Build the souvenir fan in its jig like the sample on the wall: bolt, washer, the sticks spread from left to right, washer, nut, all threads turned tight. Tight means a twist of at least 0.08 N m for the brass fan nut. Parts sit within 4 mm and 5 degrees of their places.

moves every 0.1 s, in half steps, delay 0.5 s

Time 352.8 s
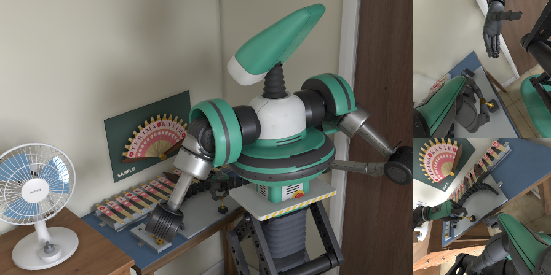C525 R548728616421522443460552575096t515488623i521606624m504606625r487607622l472604602e646680562 L504740624499600500426500432005t518468607i518440608m507457568r491459562l479460555e462700530

L500524500496500495500
L500538500494500495500
L498542501494500495500
L498536501496500495500
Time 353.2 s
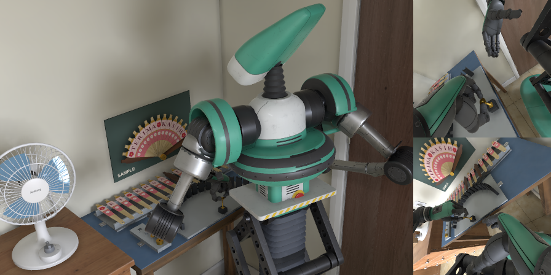C525 R548728616421522443460552575096t515488623i521606624m504606625r487607622l472604602e646680562 L505741624499600500426500433005t518468607i518440608m507457568r491459562l479460555e462700530

L500522500498500497500i501503499r500499499
L502510499t500499500i500501500r500500499
Lt500501500i500499500r500501500
Lt500502500r500500501
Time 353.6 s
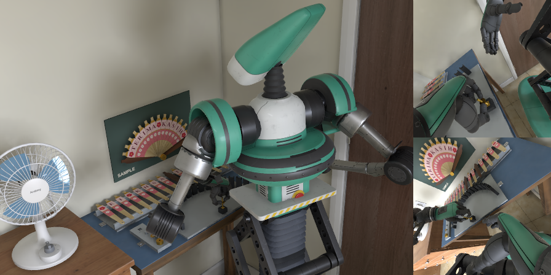C525 R548728616421522443460552575096t515488623i521606624m504606625r487607622l472604602e646680562 L504748624502600496426499433005t518468607i518440608m507457568r491459562l479460555e463701531

Lt500503500i500497500
Lt500507501i499492500m500500503r500500502l500500502
Lt500506500i499491500m500500504
Lt499504500m500500504r499500502
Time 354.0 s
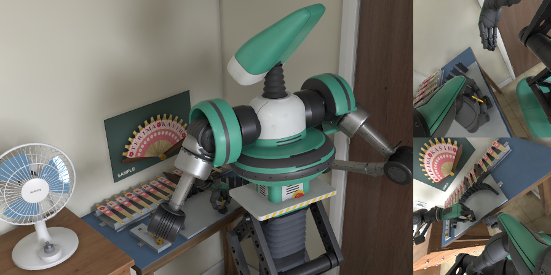C525 R548728616421522443460552575096t515488623i521606624m504606625r487607622l472604602e646680562 L505750624504600495426500433005t518468607i518440608m507457568r491459561l479460555e463701531

Lt499501499m500500503r499500502l500500502
Lr500500502
Lr500500502
Ll500501501
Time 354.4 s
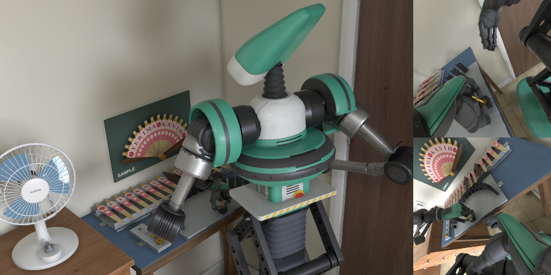C525 R548728616421522443460552575096t515488623i521606624m504606625r487607622l472604602e646680562 L505750624504600495426500432015t518475607i517433608m507457571r491460563l479460557e463701531

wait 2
L500494500
L500484500
L498470501
L497456502
L493448508
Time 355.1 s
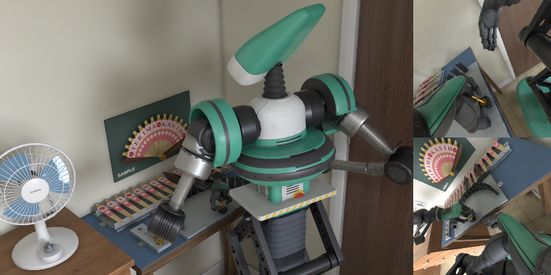C525 R548728616421522443460552575096t515488623i521606624m504606625r487607622l472604602e646680562 L505750624504600495426500433018t517476606i517430608m507457574r490460566l478461559e463701531

L487448515
L474460532
L461474548501498502500
L447488566e494506555
